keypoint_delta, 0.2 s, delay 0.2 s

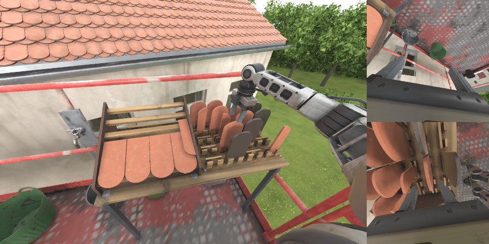R 257 339 491, -2 100 5, 22 5 -98, 52. L -512 190 69, -33 93 18, -74 -13 -66, 110. Base. Head -21 37. Camera 592, 0 61 80, 100 0 0

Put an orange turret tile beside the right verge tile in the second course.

R503503505504503489503497489 L500500500 B500500500
